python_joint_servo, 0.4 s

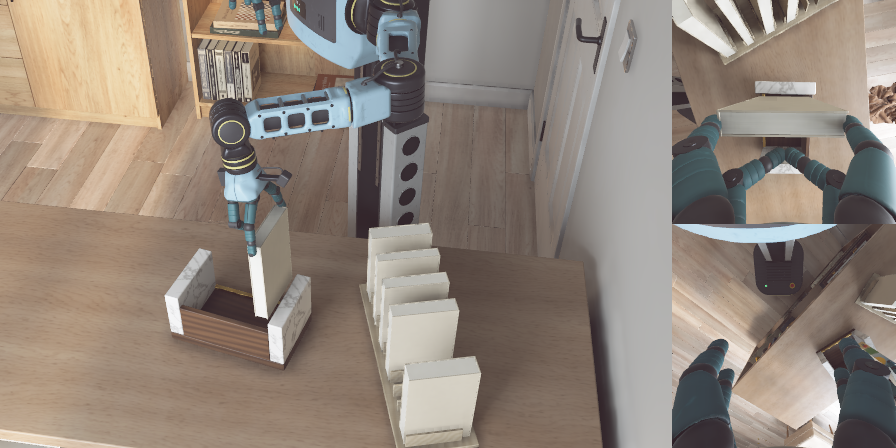R joints 123 10 -78 102 126 -98 8, 283 46 507, 0 0 -100, 0 100 0, 112, tips 19 -66 131, 19 66 131, -19 66 131, -19 -66 131. L joints 95 63 -96 84 -94 96 58, 496 418 293, -10 15 -98, 80 60 1, 112, tips 18 67 130, 19 -71 129, -19 -5 124, -19 7 124. Torso joints 805. Base. Camera 1015 1473 1299, -42 -64 -65, -84 55 0
right.servo_j([2.146, 0.170, -1.369, 1.776, 2.193, -1.715, 0.140])
right.gripper.move(0.112)
right.move_thumb(0.019, -0.066, 0.131)
right.move_index(0.019, 0.066, 0.131)
right.move_middle(-0.019, 0.066, 0.131)
right.move_ring(-0.019, -0.066, 0.131)
left.servo_j([1.651, 1.092, -1.683, 1.466, -1.637, 1.681, 1.015])
left.gripper.move(0.112)
left.move_thumb(0.018, 0.067, 0.130)
left.move_index(0.019, -0.071, 0.129)
left.move_middle(-0.019, -0.005, 0.124)
left.move_ring(-0.019, 0.007, 0.124)
torso.move(0.805)
base.move(0.000, 0.000, 0.000)

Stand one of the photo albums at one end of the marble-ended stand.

right.servo_j([2.146, 0.172, -1.369, 1.778, 2.194, -1.715, 0.141])
left.servo_j([1.523, 1.098, -1.717, 1.436, -1.676, 1.517, 1.001])
left.gripper.move(0.107)
left.move_thumb(0.019, 0.036, 0.136)
left.move_index(0.019, -0.017, 0.135)
left.move_middle(-0.019, 0.000, 0.122)
left.move_ring(-0.019, 0.001, 0.121)
